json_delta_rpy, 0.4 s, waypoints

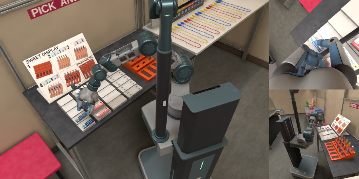R 232 516 930, -12 55 -83, 44 -72 -54, 0, tips 0 23 127, 24 0 157, 0 -18 94, -24 0 158. Base. Camera -615 425 1875, 68 -18 -71, -31 -95 -6

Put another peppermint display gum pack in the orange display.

{"arm": {"position": {"x": 0.0, "y": 0.0, "z": -6.0}, "rotation": {"roll": 0.5, "pitch": 0.1, "yaw": 0.0}, "thumb": {"thumb_x": 0.0, "thumb_y": 5.3, "thumb_z": -6.2}, "index": {"index_x": -0.3, "index_y": 0.0, "index_z": -0.1}, "middle": {"middle_x": 0.0, "middle_y": -5.2, "middle_z": 1.4}, "ring": {"ring_x": -0.1, "ring_y": 0.0, "ring_z": 0.2}}, "base": {"forward": 0.0, "left": 0.0, "turn_left": 0.1}}
